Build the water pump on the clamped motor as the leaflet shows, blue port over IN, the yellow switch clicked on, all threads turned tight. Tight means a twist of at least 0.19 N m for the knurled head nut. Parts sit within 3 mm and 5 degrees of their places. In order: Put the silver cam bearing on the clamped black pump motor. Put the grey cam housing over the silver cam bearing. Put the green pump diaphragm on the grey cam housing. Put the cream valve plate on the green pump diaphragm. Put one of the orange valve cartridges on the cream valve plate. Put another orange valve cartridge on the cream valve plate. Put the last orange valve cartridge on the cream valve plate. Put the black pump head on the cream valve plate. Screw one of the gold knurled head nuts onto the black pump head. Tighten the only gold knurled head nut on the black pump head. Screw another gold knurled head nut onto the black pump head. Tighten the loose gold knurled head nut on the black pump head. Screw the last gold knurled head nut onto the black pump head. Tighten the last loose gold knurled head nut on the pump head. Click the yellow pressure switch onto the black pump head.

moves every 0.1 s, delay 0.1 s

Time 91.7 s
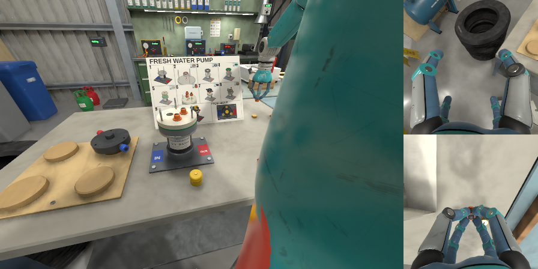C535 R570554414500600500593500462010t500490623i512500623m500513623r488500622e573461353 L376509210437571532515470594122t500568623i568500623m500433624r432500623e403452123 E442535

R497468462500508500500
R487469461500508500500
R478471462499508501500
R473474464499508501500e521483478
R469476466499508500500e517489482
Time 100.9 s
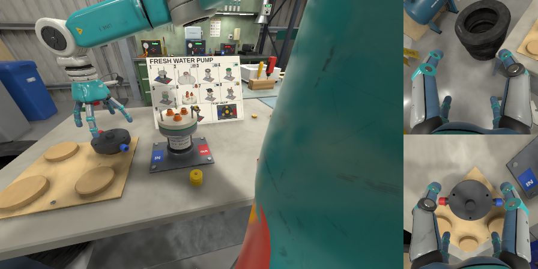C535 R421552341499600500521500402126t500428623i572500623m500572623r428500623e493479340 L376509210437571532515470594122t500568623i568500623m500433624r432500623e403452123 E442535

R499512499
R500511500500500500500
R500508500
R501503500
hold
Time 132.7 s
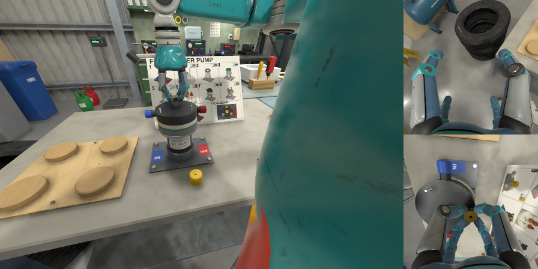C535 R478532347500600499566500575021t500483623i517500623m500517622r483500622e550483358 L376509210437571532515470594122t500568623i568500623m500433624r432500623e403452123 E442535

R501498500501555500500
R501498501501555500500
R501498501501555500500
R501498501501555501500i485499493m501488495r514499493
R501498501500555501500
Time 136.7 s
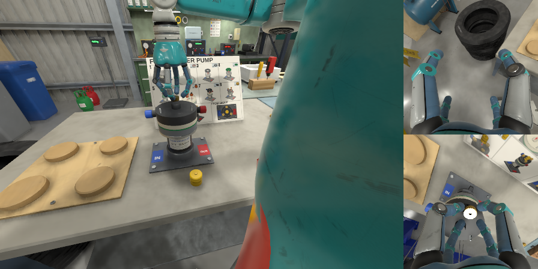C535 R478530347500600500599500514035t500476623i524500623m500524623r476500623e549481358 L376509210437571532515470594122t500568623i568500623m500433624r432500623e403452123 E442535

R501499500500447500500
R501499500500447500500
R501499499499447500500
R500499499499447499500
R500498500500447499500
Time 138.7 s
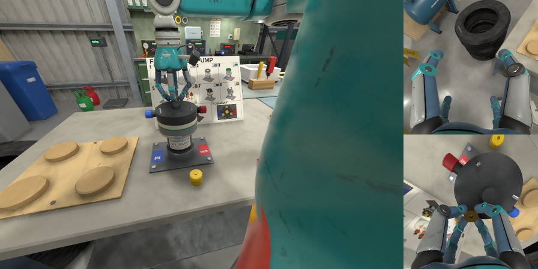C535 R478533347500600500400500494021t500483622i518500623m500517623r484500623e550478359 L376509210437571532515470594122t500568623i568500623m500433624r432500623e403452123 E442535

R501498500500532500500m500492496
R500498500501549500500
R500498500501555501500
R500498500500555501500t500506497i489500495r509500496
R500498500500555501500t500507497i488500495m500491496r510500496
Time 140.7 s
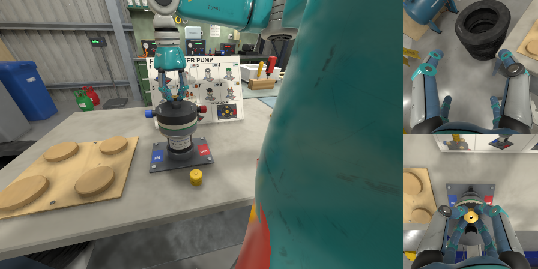C535 R478533347500600500571500430019t500484622i517500622m500517622r484500622e549486357 L376509210437571532515470594122t500568623i568500623m500433624r432500623e403452123 E442535

R502498501501555500500
R501498500500555500500
R502498500500555500500
R502498500500555500500t500507497i488499495m500491496r511499495
R501498500501555500500t500506497i490499495m500492496r509499495
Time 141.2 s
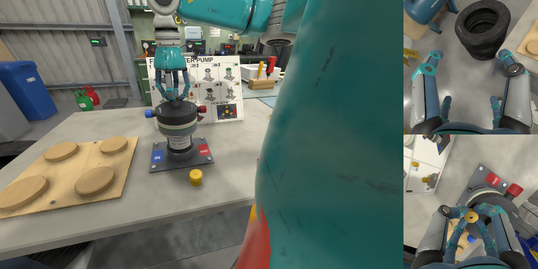C535 R478533347500600500475500403019t500484622i517500623m500517622r484500622e549489357 L376509210437571532515470594122t500568623i568500623m500433624r432500623e403452123 E442535

R501498500501555500500i488499495m500491496r511499495e499499500
R501498500500555500500t500505498i490499496m500493497r509499496
R501498500500547500500t500503499i495499498m500496499r505499498
R501498500500530500500t500501500i499500500m500499500r501500500
R501498500500515500500t500499500i501500500m500501500r499500500
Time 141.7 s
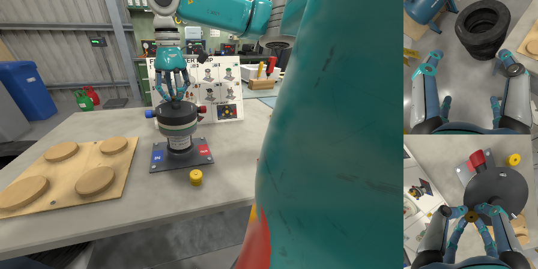C535 R478533347500600500410500457021t500484623i518500623m500518623r484500623e549490356 L376509210437571532515470594122t500568623i568500623m500433624r432500623e403452123 E442535

Rt500498500i502500500m500502500r497500500
Rt500496499i503500499m500504499r496500499
Rt500494500i505500500m500506500r494500500
Rt500494500i505500500m500505500r494500500
hold
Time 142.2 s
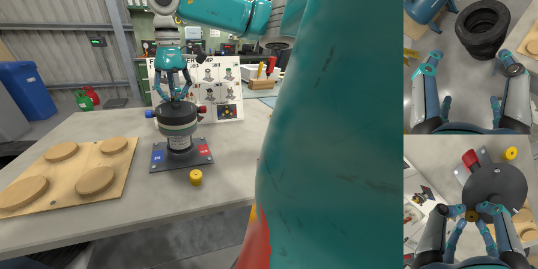C535 R478533347500600500408500461033t500478623i523500623m500523623r478500622e549490356 L376509210437571532515470594122t500568623i568500623m500433624r432500623e403452123 E442535

R501496499500495500500r497500501
R500491499500487500500
R500491499500473500500
R501495499500458500500
R501498500500450500500
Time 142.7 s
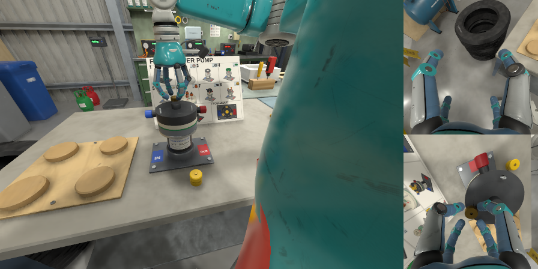C535 R478530347500600500431500428036t500476623i525500623m500525623r475500623e549488357 L376509210437571532515470594122t500568623i568500623m500433624r432500623e403452123 E442535

R500499500500447500500
R500499500499447500500
R501499500499447500500
R501499499500447500500
R501499499500447500500
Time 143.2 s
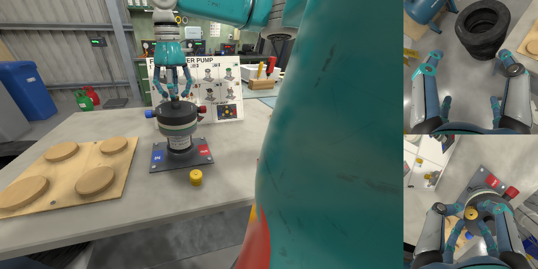C535 R478530347500600500524500403036t500476623i525500623m500525623r475500623e549485357 L376509210437571532515470594122t500568623i568500623m500433624r432500623e403452123 E442535

R500498500500447500500
R500498500500447500500
R501499500500447500500
R501499499500447500500
R501499499500447500500
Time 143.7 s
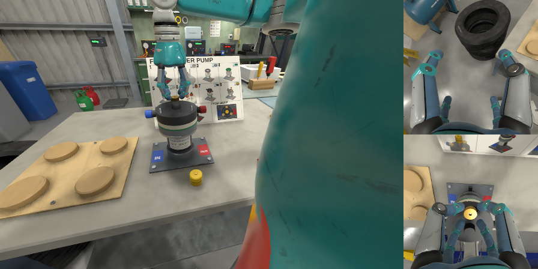C535 R478530347500600500591500459036t500476623i525500623m500525623r475500623e549483358 L376509210437571532515470594122t500568623i568500623m500433624r432500623e403452123 E442535

R500498500500447500500
R500498500500447500500
R501499500500447499500
R501499500500447499500
R500499500499447500500
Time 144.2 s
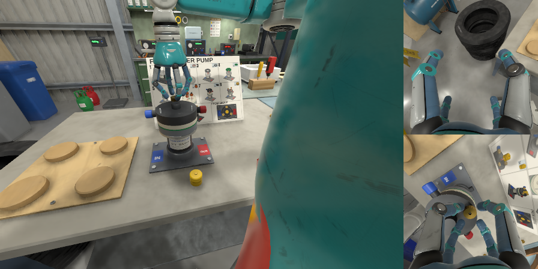C535 R478530347500600501583499555036t500476623i525500623m500525623r475500623e550481358 L376509210437571532515470594122t500568623i568500623m500433624r432500623e403452123 E442535

R500499499499447500500
R501498499500447500500
R501498500500447500500
R501499500500447500500
R501499500500447500500
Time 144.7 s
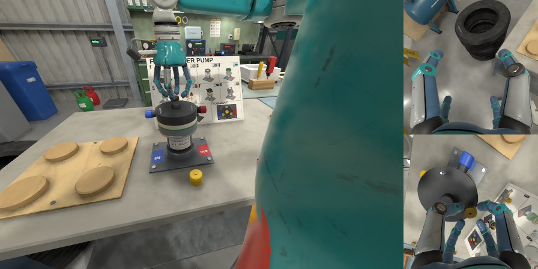C535 R478530347500600500498500600036t500476623i525500623m500525623r475500623e550479358 L376509210437571532515470594122t500568623i568500623m500433624r432500623e403452123 E442535

R501499500500447499500
R500499500500446499500
R500499499500447500500
R500498499500447500500
R501498500500447500500i499500500r501500500
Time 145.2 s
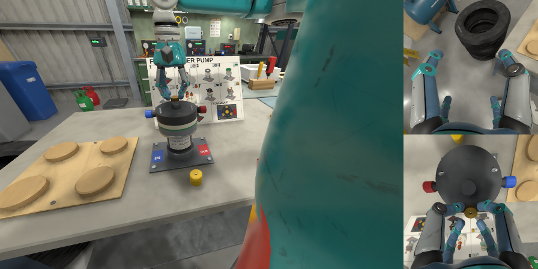C535 R478530347500600500409500542036t500476623i525500623m500525623r475500623e550477359 L376509210437571532515470594122t500568623i568500623m500433624r432500623e403452123 E442535

R501502500499456499500t500508501i495500500m500491501r505500500
R501507499500470499500t500510501m500490501
R500506499500483500500t500505500i494500500m500495500r506500500
Rt500502500i494500500m500495499r506500500
R501500500t500501499i494500500m500498499r506500500
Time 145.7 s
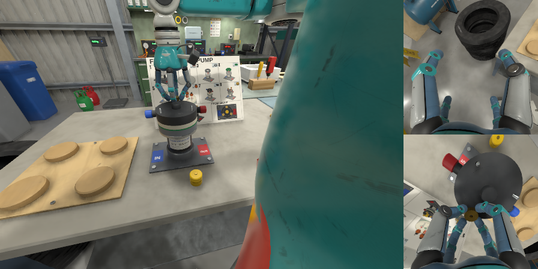C535 R478532347500600500400500494023t500482624i519500624m500518624r481500624e550478359 L376509210437571532515470594122t500568623i568500623m500433624r432500623e403452123 E442535

R501500500500500500500t500507497i495500497m500492496r505500497
Rt500510496i490500495m500487494r509500495
Rt500511495i488500493m500485493r510500494
Rt500509496i489500495m500487495r508500496
R500499499500505500500m500487494
R500499499500525500500i489500495m500486494
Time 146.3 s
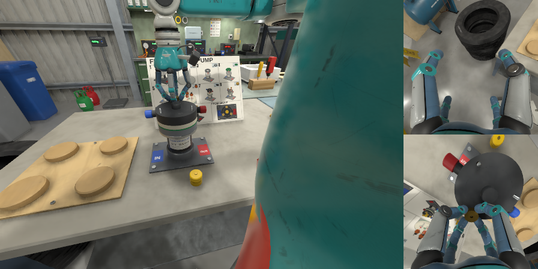C535 R478533347500600500400500495020t500484623i518500623m500517623r484500622e550478359 L376509210437571532515470594122t500568623i568500623m500433624r432500623e403452123 E442535

R500499500501545500500
R500499500501554501500t500510495i487500493m500485493r509500495
R500499500500555501500t500511495i485500493m500484493r511500495
R500499500500555501500
R500499500500555500500
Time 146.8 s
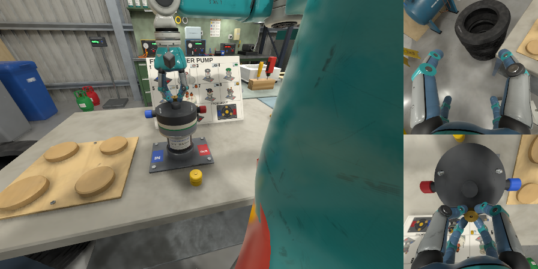C535 R478533347500600500424500566020t500483623i518500623m500517623r484500622e550479358 L376509210437571532515470594122t500568623i568500623m500433624r432500623e403452123 E442535

R500499500500555500500
R500499500501556500500
R500499500501556500500
R500499501501555501500
R500499501501555501500
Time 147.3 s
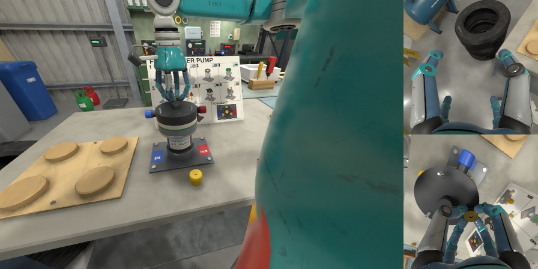C535 R478533347500600500519500598020t500483623i518500623m500517624r484500622e550481358 L376509210437571532515470594122t500568623i568500623m500433624r432500623e403452123 E442535

R500499501500555501500
R500499501500555500500
R501499501500555500500t500512494i488499494m500485492r512499494
R501498501501555500500
R501498501501556500500
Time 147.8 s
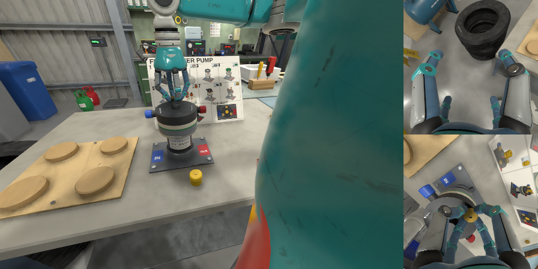C535 R478533347500600500597500523020t500483623i517500622m500516623r483500623e550483358 L376509210437571533515470594122t500568623i568500623m500433624r432500623e403452123 E442535

R500499501501556500500
R501499501501555500500
R501498501501555501500e499509498
R501498501500555501500
R501498501500555500500
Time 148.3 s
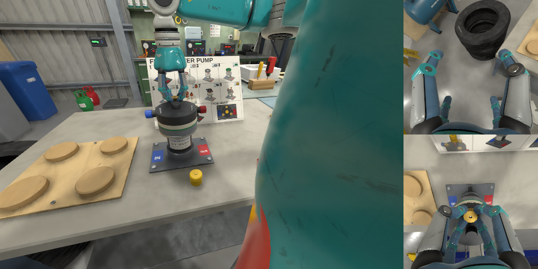C535 R478533347500600500568500427019t500484623i516500622m500517623r483500623e550487357 L376509210437571532515470594122t500568623i568500623m500433624r432500623e403452123 E442535

R501498500501555500500
R501499500501555500500i489499494m499484492r512499494
R501498500500555500500i488499494m499484492r512499494
R501498501500556500500i488499494m499484492r512499494
R501499500501556500500i488499494m498484492r512499494
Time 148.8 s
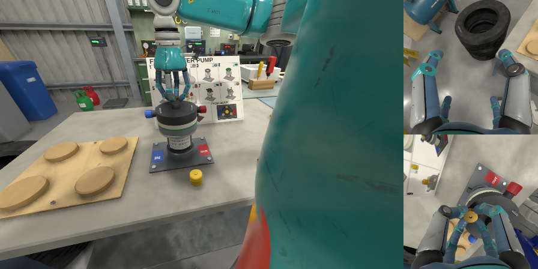C535 R478533347500600500482500402019t500484623i516500622m500517623r483500622e549489357 L376509210437571532515470594122t500568623i568500623m500433624r432500623e403452123 E442535

R501498500501555500500i488499494m498484492r512499494
R501498500500551500500t500508496i492499496m499488495r508499496
R501498500500535500500t500502499i498500499m500497499r502500499
R501498500500518500500t500499500i501500500m500501500r499500500
R501499500500507500500t500498500i502500500m500502500r498500500
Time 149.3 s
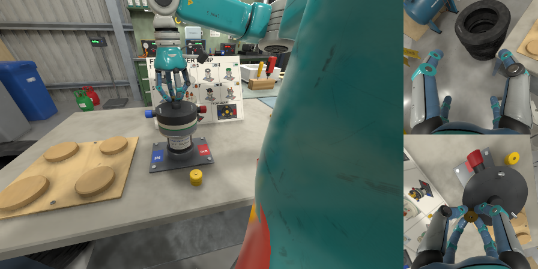C535 R478533347500600500411500455020t500483623i517500622m500517624r483500622e549492356 L376509210437571532515470594122t500568623i568500623m500433624r432500623e403452123 E442535

Rt500497500i503500500m500503500r497500500
Rt500495500i504500500m500505499r495500500
Rt500494500i506500500m500506499r495500500
Ri504500501r496500501
R500497500500497500500r497500501
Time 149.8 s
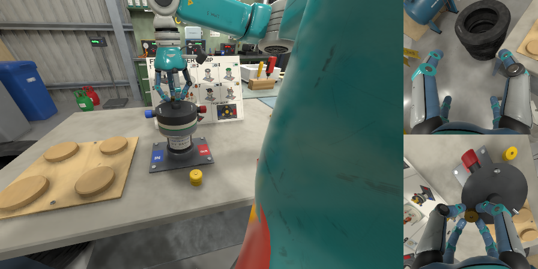C535 R478533347500600500408500461033t500477623i523500623m500523623r478500622e549492356 L376509210437571532515470594122t500568623i568500623m500433624r432500623e403452123 E442535

R500492500500489500500i501500500m500501500
R501491500500478500500
R501494499500463500500r499500500
R501497499500452500500
R500498500500448500500
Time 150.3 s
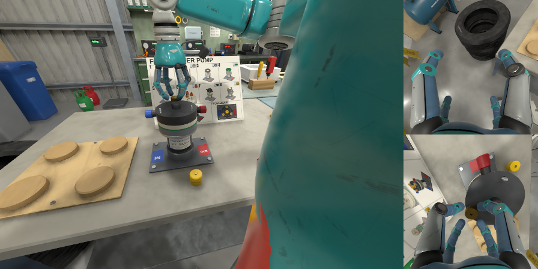C535 R478530347500600500433500426036t500476623i524500623m500525623r476500623e549489357 L376509210437571532515470594122t500568623i568500623m500433624r432500623e403452123 E442535

R500499500500447500500
R501499499499447500500
R501499499499447500500
R500499500500447500500
R500498500500447500500
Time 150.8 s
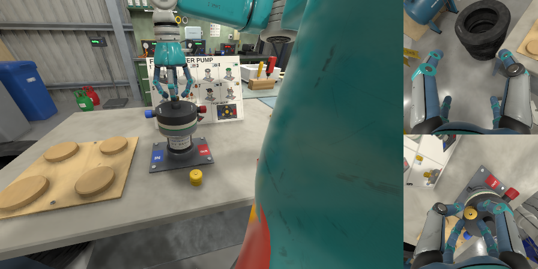C535 R478530347500600500517499401036t500476623i524500623m500525623r475500623e549486357 L376509210437571532515470594122t500568623i568500623m500433624r432500623e403452123 E442535

R501499499500447500500
R501499500500446500500
R501498500500447500500
R501498500500447500500
R500499499500447500500
